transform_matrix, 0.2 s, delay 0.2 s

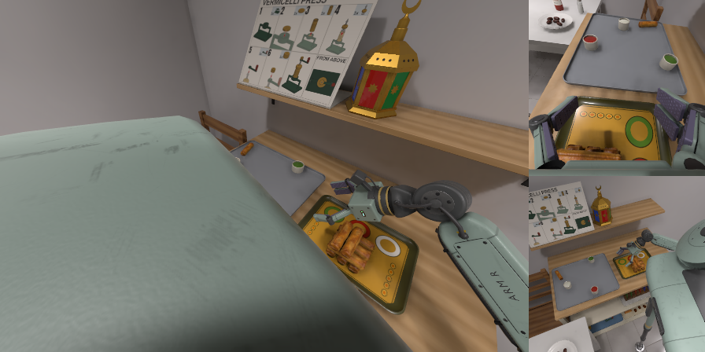R 527 256 111, -21 73 -65, 93 35 9, 114. Base. Head 58 42. Camera 200 71 516, 39 63 -67, 85 -53 0
matrix: -0.287 0.934 -0.210 0.527 0.588 0.345 0.731 0.256 0.756 0.086 -0.649 0.111; gripper: 0.114
base: 0.000 0.000 0.000
head: 1.014 0.740

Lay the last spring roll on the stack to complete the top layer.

matrix: -0.311 0.917 -0.248 0.527 0.547 0.386 0.743 0.356 0.777 0.095 -0.622 0.099
